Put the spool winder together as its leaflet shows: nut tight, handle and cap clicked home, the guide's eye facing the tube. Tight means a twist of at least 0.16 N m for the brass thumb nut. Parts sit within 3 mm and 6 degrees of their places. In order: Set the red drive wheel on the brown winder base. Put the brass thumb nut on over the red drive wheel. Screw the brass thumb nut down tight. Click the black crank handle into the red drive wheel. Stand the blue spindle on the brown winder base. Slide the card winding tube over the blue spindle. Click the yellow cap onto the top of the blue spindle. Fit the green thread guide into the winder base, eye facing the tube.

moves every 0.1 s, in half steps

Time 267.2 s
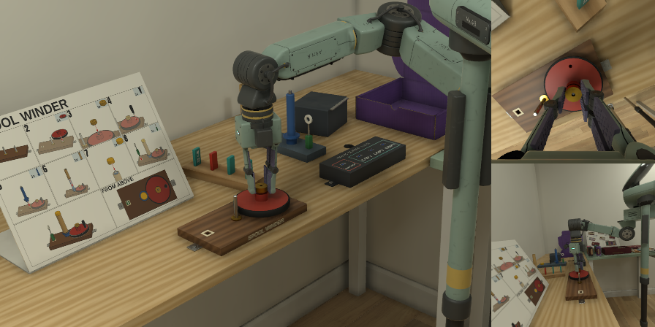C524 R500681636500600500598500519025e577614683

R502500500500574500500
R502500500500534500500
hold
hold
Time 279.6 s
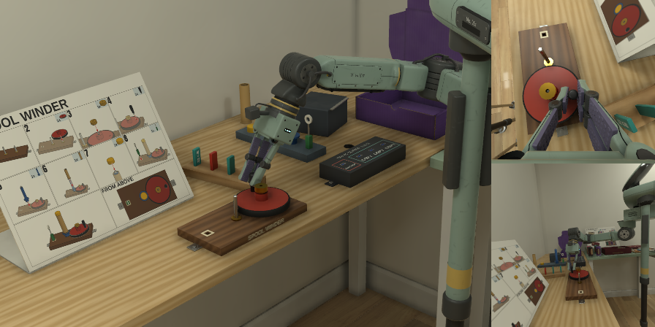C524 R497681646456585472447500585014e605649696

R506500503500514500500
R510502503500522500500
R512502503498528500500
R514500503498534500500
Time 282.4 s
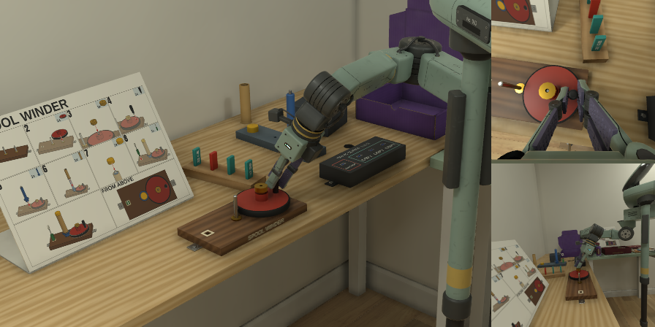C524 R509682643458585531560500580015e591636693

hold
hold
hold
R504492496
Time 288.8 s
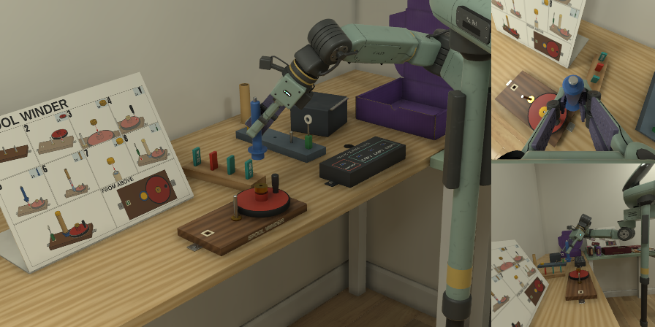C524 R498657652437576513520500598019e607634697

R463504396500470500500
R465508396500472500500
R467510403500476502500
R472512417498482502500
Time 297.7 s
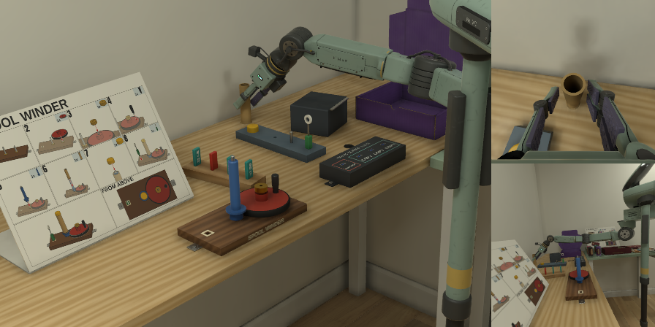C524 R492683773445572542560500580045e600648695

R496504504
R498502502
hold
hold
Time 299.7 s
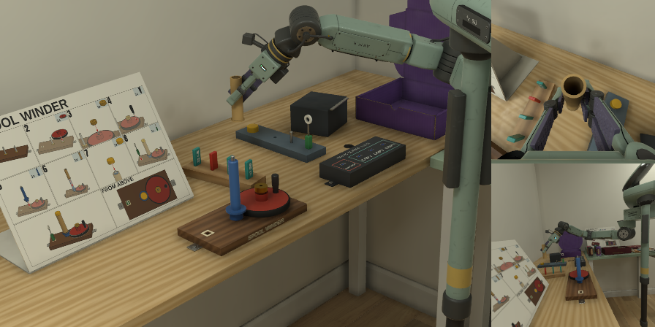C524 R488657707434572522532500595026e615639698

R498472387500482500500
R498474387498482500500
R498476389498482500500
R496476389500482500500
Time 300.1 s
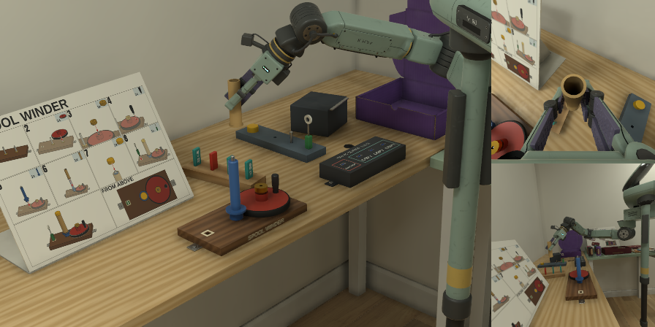C524 R488651684432572514520500598026e613636698

R498476387500484500500
R500478390498484498500
R500478390498484498500
R500478388500486500500e455480490
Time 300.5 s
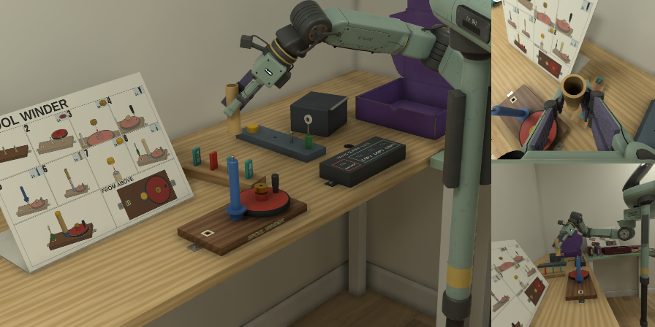C524 R487646661431572506508500600026e606631696

R500480392500488500500
R500480390500486500500
R500482390500488500500
R502486394500490500500
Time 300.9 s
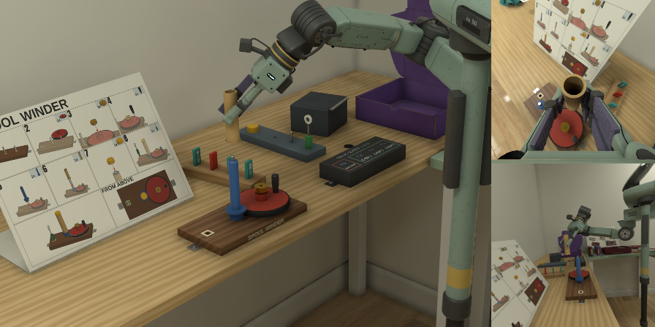C524 R487642638431572501500499600026e596626694

R502490408498492500500
R500494430498494500500
R500500458500496500500
R500504480
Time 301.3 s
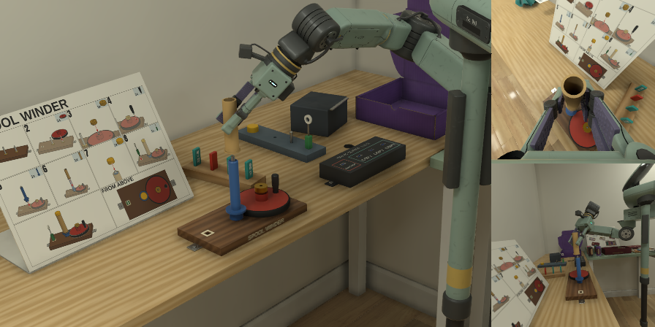C524 R487641623431572497496499600026e587621690

hold
hold
hold
R500502500
R500504500
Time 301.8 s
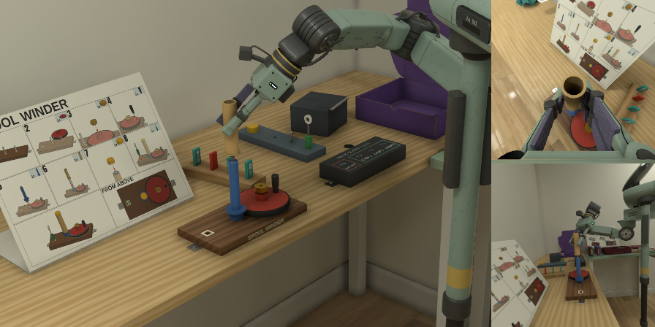C524 R487642622431572497495499600026e587621690

R500506500
R500508500
R500508500
R500510500
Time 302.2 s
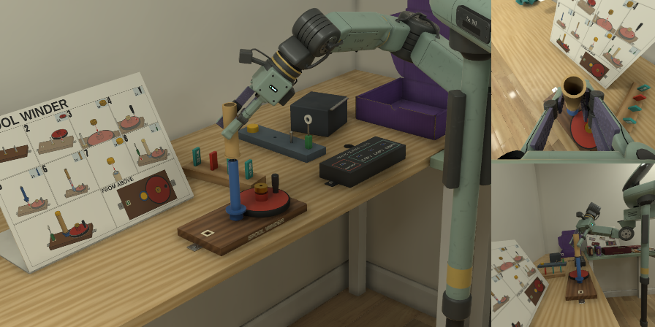C524 R487643622431572497495499600026e587622690

R500510500
R500510500
R500510500
R502512500
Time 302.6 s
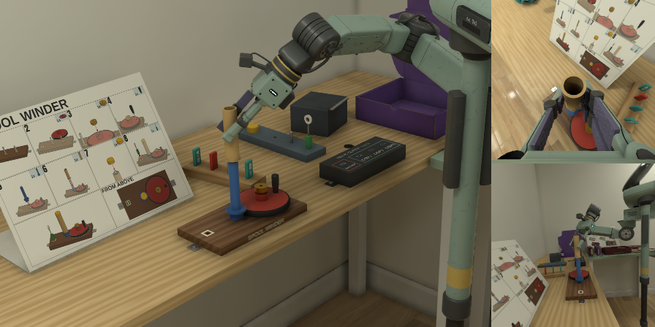C524 R487645622431572497495499600026e587623690

R500512500
R500510500
R500510500
R500512500
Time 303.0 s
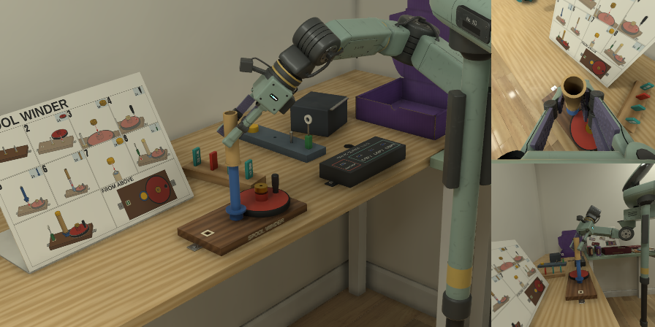C524 R487648622431572497495499600026e587624691

R500510500
R500504500
hold
hold
R500506500
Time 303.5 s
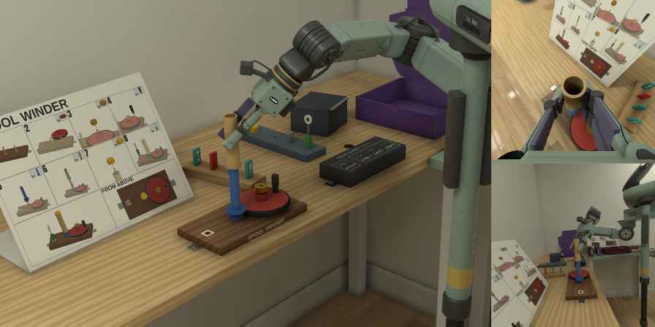C524 R487649622431572497495499600026e587625691

R500514500
R500522500
R500530500
R500538500
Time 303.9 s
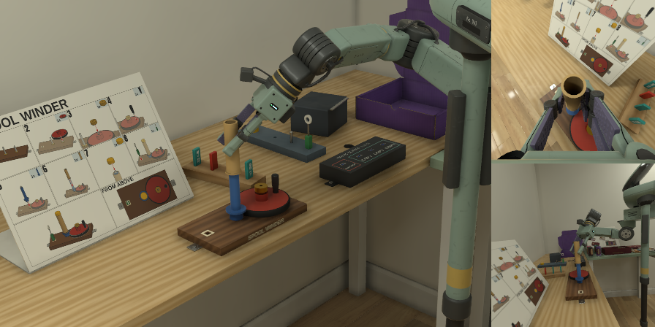C524 R487653622431572497495499600026e588627691

R500544500
R500544500
R502546500
R502546500
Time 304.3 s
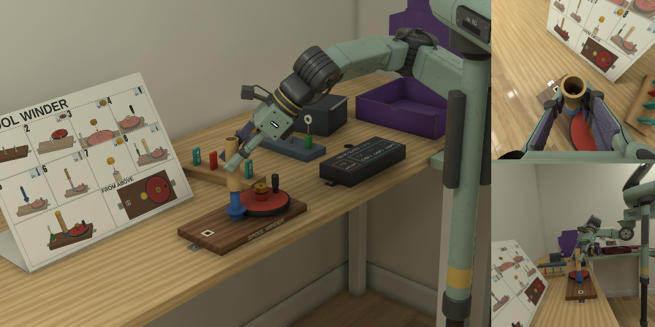C524 R487662622431572497495499600026e588631692

R500546500
R500540500
R500534500
R500522500
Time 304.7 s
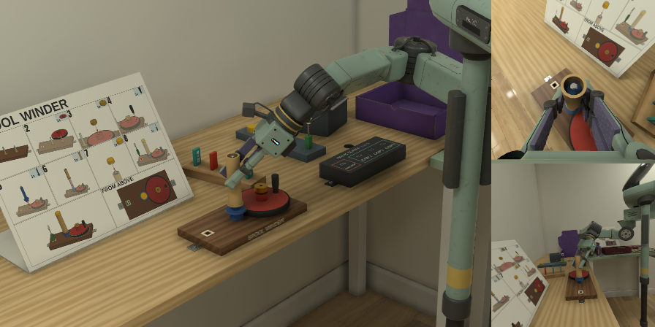C524 R487671622431572497495499600026e588636692

R500516500500500500516
hold
hold
hold
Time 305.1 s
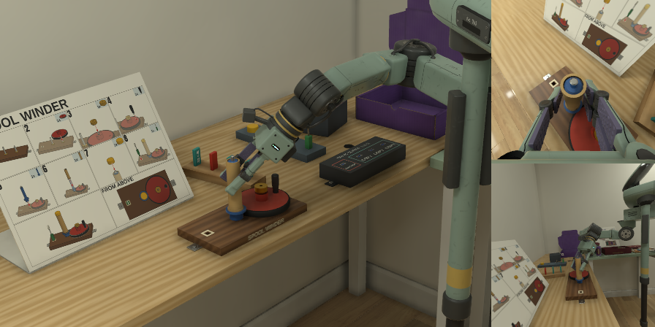C524 R487673622430572497495499600041e588637692

hold
hold
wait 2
R510492501
R522482504
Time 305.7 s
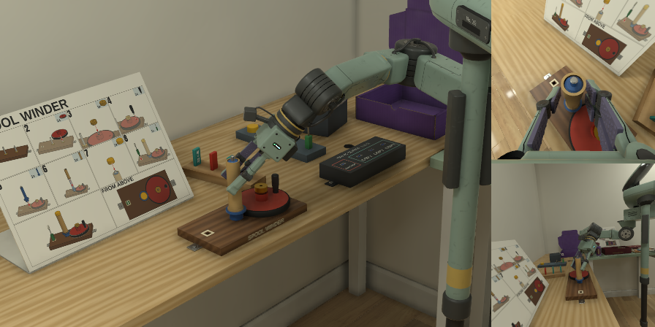C524 R488672622431572497495499600042e589637693

R539472514
R552468529500502498513
R553474559500504496500
R544486588498508496500
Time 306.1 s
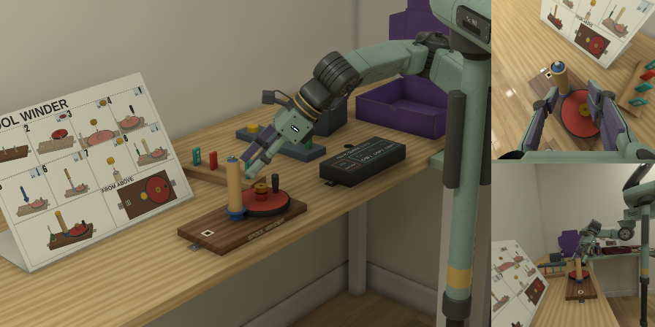C524 R498666631431573499497499600053e600635696

R530496605499512494500
R522502614499514494500
R515504616501514492500
R511506620501514492500
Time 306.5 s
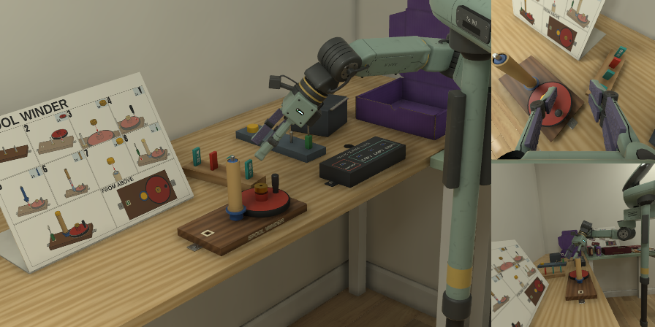C524 R503666654435576505507500600055e617637698

R507504619501516492500
R505506619499518492500
R503506615499518492500
R503506617499518492500
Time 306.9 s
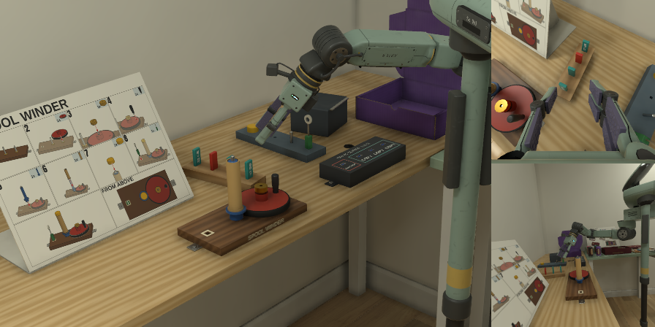C524 R504667678440579511518500598055e625637698

R501506617499518492500e508502501
R501506617499518492500
R499508616499520492500
R499510616499520492500
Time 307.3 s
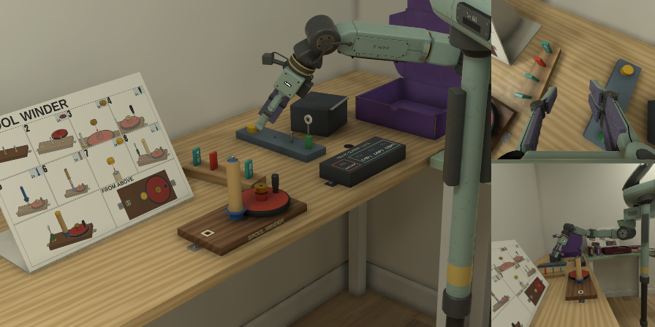C524 R505669703447583517531501595055e626637698

R497508614499518492500
R498510612499516492500
R496512614501516494500
R494514608500514496500
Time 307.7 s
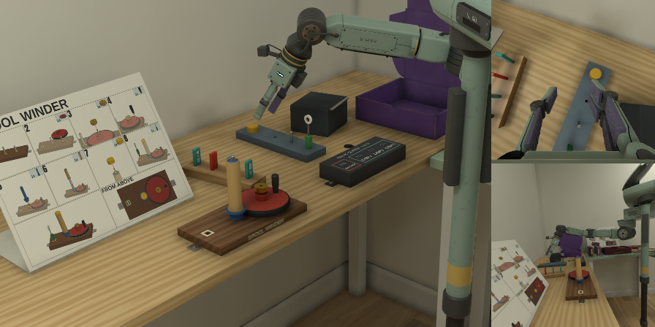C524 R504671726453586521541500591055e621635698

R491516596500510496500
R491520575500508498500
R492518543
R492512521
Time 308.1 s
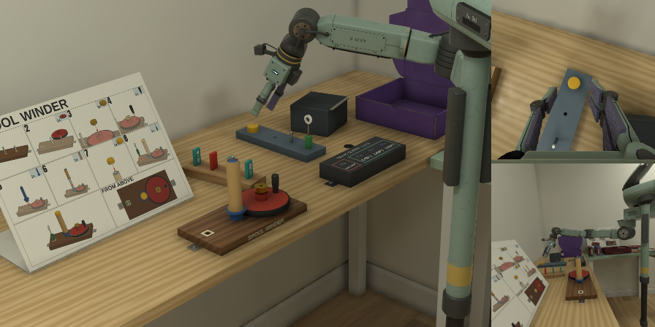C524 R503675740456587522546500589055e615636698

hold
R498502502
R500500500500500500500
hold
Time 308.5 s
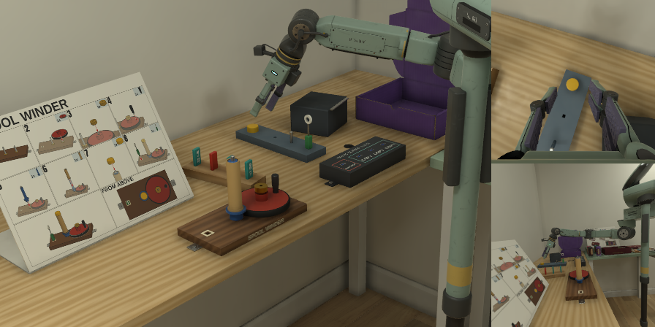C524 R503675740456587522546500589055e614637698

R498500498
hold
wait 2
R498500498
hold
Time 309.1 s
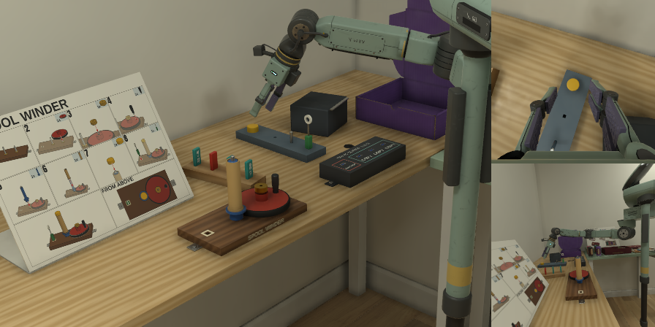C524 R502675740456587523546500589055e614637698

hold
hold
R498502504
R493510505
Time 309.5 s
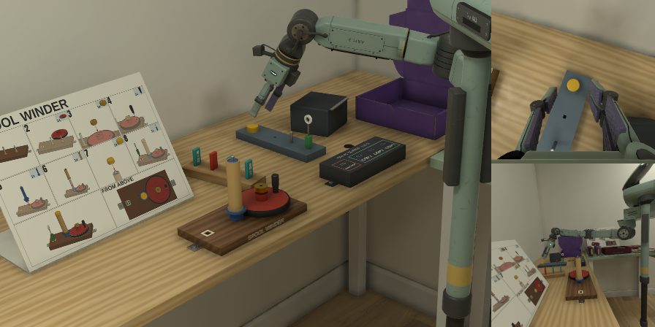C524 R502676740456587523546500589055e614637698

R485526507
R481538510
R481540512
R481536510500500500465
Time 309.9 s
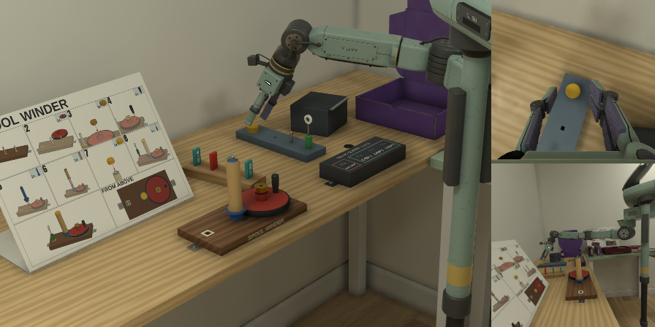C524 R498683742456587522545500589055e610640697

R485526507
R492516503
R498506502
hold
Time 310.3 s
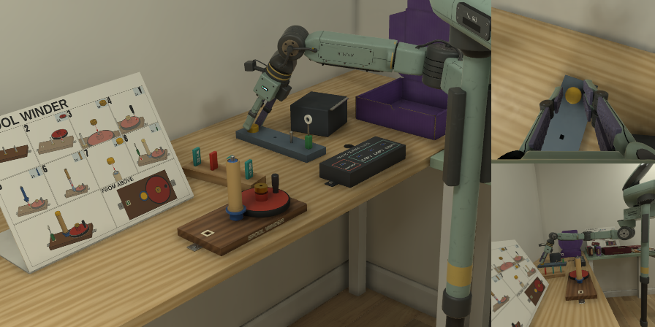C524 R497686743456587522545500589031e608642697

hold
hold
hold
hold
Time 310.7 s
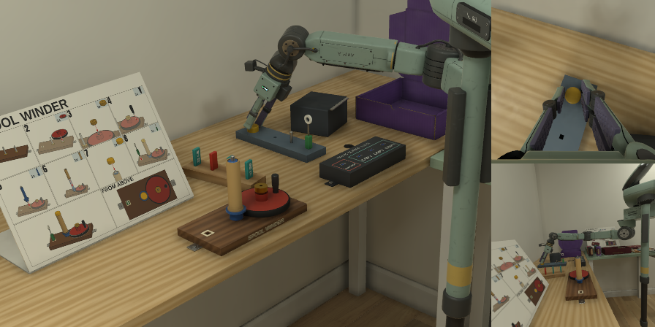C524 R497686743456587522545500589028e608642697

R500500500500500500490
hold
R500504500
hold
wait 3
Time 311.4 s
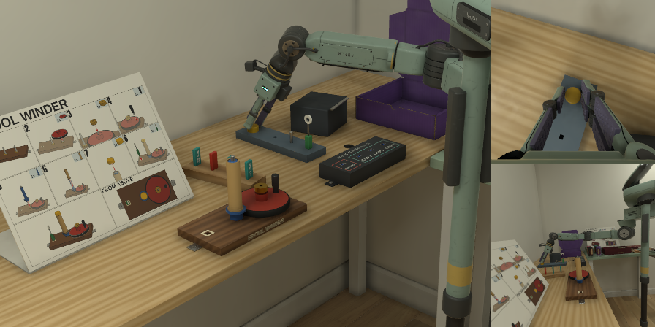C524 R497686743456587522545500589028e608642697

R500494496
R499484488
R497472464500498500500
R494466435500496500500
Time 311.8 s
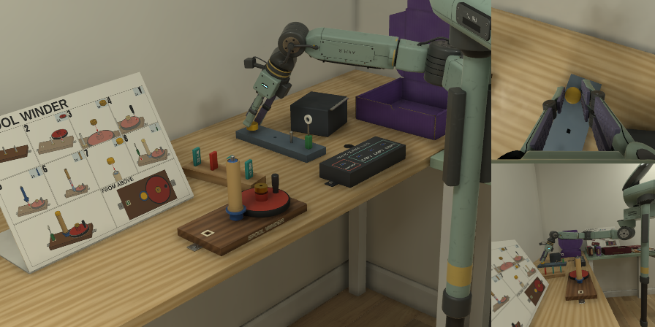C524 R496682738455587522545500589028e609640697

R494464413500492500500
R493464399500490500500
R492466391500488500500
R490468387498486500500
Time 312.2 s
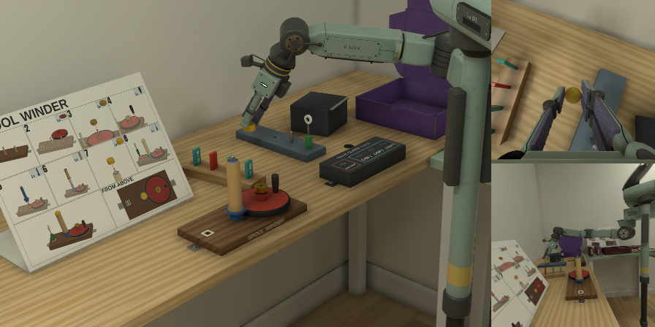C524 R495675717454586520539499592028e612636698

R490470389498484498500
R491470385498484498500
R492468389498484500500
R492466389498482500500e480486496
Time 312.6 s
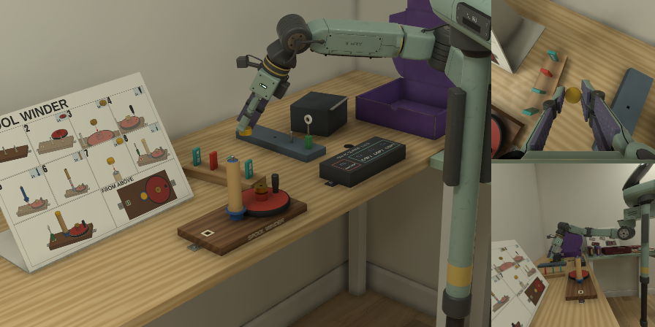C524 R493668694452587514528500596028e611631697

R492468387498482500500e476486496
R492470389500482500500e472484495
R492468389500482500500
R492468387498482500500
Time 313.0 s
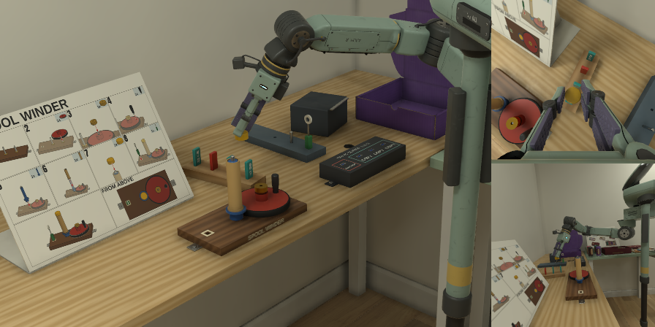C524 R491662671451587508516500599028e605628696

R492466389498482500500
R492466389500482500500
R494466389500484500500
R494468389500486500500
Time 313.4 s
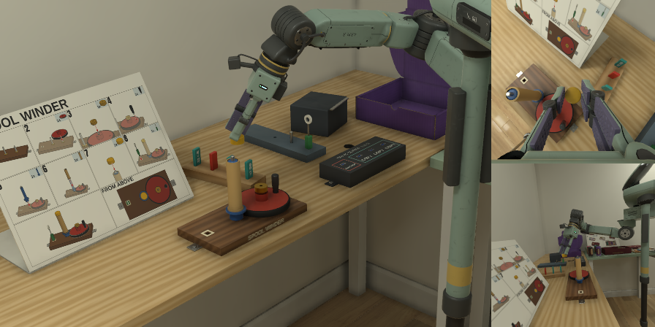C524 R489655648450587502504500600028e596622693

R494468389498486500500
R494470393498488500500
R496478411500490498500e448482475
R496484429500494500500
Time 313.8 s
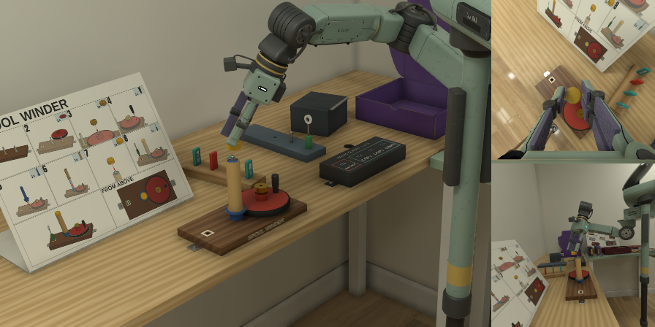C524 R488649627451587498496499600028e585616688

R498492456
R498500478
R499502492500498500500
hold
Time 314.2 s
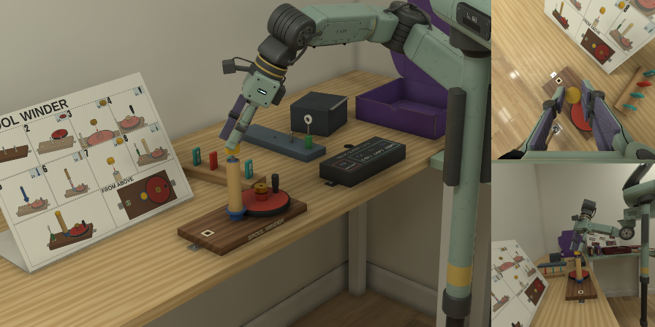C524 R488649623450587498495500600028e581615686

hold
hold
R500504500
R500506500
R500508500
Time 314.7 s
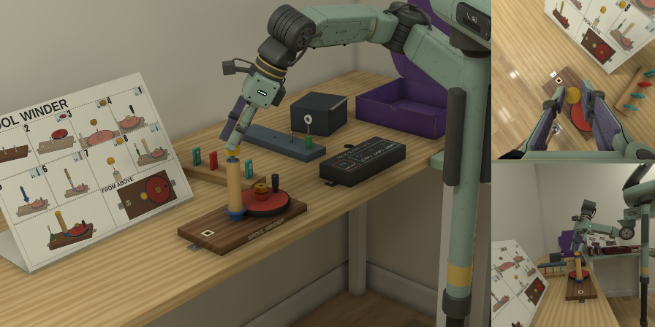C524 R488650623450587498495500600028e581615686

R500506500
R500508500
R500508500
R500508500
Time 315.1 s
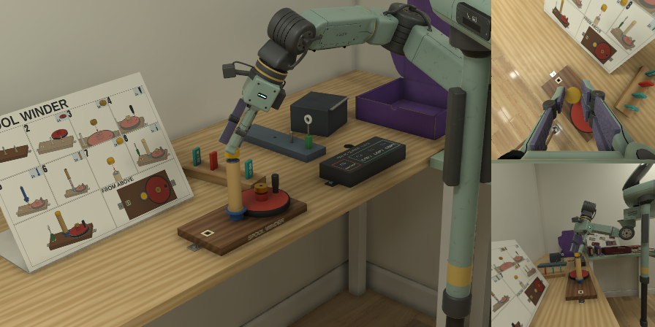C524 R488651623450587498495500600028e581616686

R502508500
R502508500
R500508500
hold
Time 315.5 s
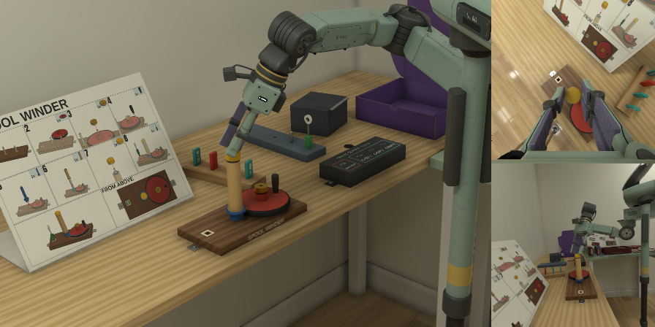C524 R488653622450587498495500600028e581617686

hold
R500500500
hold
R500502500
R498506500
R498510500
